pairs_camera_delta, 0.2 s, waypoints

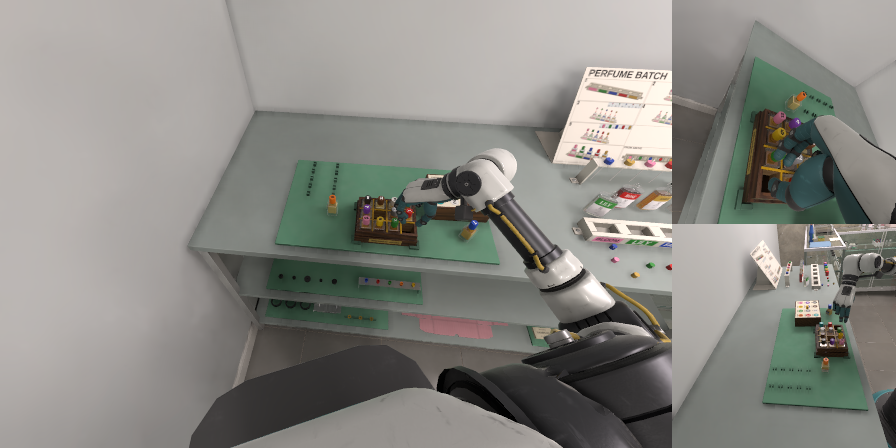R 190 -10 697, 1 60 80, -89 -35 27, 21, tips 15 29 125, 23 65 126, 6 65 125, -10 40 66, -22 39 59. Base. Camera 674, 0 -60 -80

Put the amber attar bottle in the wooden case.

position x=-12 y=-6 z=+0 grip=+6 thumb thumb_x=+0 thumb_y=-3 thumb_z=+0 index index_x=+0 index_y=+3 index_z=+0 middle middle_x=+0 middle_y=+3 middle_z=+0 ring ring_x=+0 ring_y=+0 ring_z=+0 little little_x=+0 little_y=+0 little_z=+0
